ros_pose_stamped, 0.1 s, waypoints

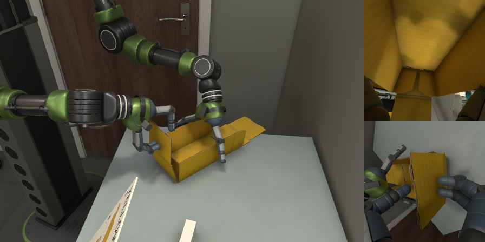R 512 -49 952, 47 32 -82, -41 -75 -52, 44, tips 0 -31 130, 12 31 131, -12 30 131. L 564 49 865, -20 -42 -88, 93 -37 -3, 126, tips 0 100 129, 12 -102 129, -12 -101 130. Base. Camera 818 -578 1476, -35 72 -61, 90 43 -1
right_pose: {position: {x: 0.5119, y: -0.0493, z: 0.9518}, orientation: {x: -0.915, y: 0.273, z: -0.188, w: 0.230}}
right_gripper: {position: 0.0444}
right_thumb: {thumb_x: 0.0000, thumb_y: -0.0311, thumb_z: 0.1296}
right_index: {index_x: 0.0115, index_y: 0.0305, index_z: 0.1308}
right_middle: {middle_x: -0.0115, middle_y: 0.0303, middle_z: 0.1309}
left_pose: {position: {x: 0.5640, y: 0.0490, z: 0.8646}, orientation: {x: 0.802, y: 0.547, z: -0.207, w: 0.122}}
left_gripper: {position: 0.1261}
left_thumb: {thumb_x: 0.0000, thumb_y: 0.0998, thumb_z: 0.1291}
left_index: {index_x: 0.0115, index_y: -0.1020, index_z: 0.1287}
left_middle: {middle_x: -0.0115, middle_y: -0.1007, middle_z: 0.1296}
base: {forward: 0.0000, left: 0.0000, turn_left: 0.000}

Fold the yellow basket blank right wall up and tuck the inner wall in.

right_pose: {position: {x: 0.5429, y: 0.0064, z: 0.9340}, orientation: {x: -0.934, y: 0.269, z: -0.171, w: 0.159}}
right_gripper: {position: 0.0435}
right_thumb: {thumb_x: 0.0000, thumb_y: -0.0310, thumb_z: 0.1288}
right_index: {index_x: 0.0115, index_y: 0.0297, index_z: 0.1305}
right_middle: {middle_x: -0.0115, middle_y: 0.0291, middle_z: 0.1306}
left_pose: {position: {x: 0.5614, y: 0.0488, z: 0.8555}, orientation: {x: 0.801, y: 0.543, z: -0.216, w: 0.130}}
left_thumb: {thumb_x: 0.0000, thumb_y: 0.1050, thumb_z: 0.1249}
left_index: {index_x: 0.0115, index_y: -0.0994, index_z: 0.1315}
left_middle: {middle_x: -0.0115, middle_y: -0.1029, middle_z: 0.1282}
base: {forward: -0.0003, left: -0.0004, turn_left: 0.000}
